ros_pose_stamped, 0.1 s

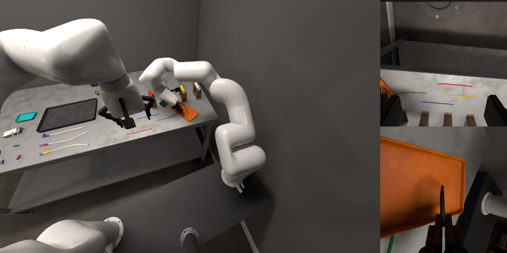R 515 -184 63, -45 -53 -72, -64 -37 67, 3. L 318 42 291, 0 0 -100, 0 100 0, 89. Camera -34 -29 647, 55 -23 -81, -39 -92 0
right_pose: {position: {x: 0.5154, y: -0.1842, z: 0.0628}, orientation: {x: 0.822, y: -0.428, z: -0.083, w: 0.365}}
right_gripper: {position: 0.0027}
left_pose: {position: {x: 0.3176, y: 0.0421, z: 0.2911}, orientation: {x: 0.000, y: 1.000, z: 0.000, w: 0.000}}
left_gripper: {position: 0.0890}

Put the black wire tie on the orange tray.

right_pose: {position: {x: 0.5158, y: -0.1836, z: 0.0543}, orientation: {x: 0.822, y: -0.429, z: -0.083, w: 0.365}}
right_gripper: {position: 0.0218}
left_pose: {position: {x: 0.3175, y: 0.0421, z: 0.2911}, orientation: {x: 0.000, y: 1.000, z: 0.000, w: 0.000}}
